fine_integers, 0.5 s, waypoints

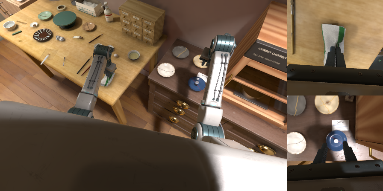R 668 -219 925, 33 -10 -94, -29 -96 0, 38. L 598 351 770, 2 11 -99, -20 -97 -11, 2. Camera 117 13 1520, 45 10 -89, 21 -98 0
66809,-21883,92468,30089,-4499,5291,3775,59801,35081,76951,-30131,3032,-186,204

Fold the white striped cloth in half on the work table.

66828,-21817,92470,30082,-4494,5290,3775,59628,35097,74112,-31317,2175,-21,0
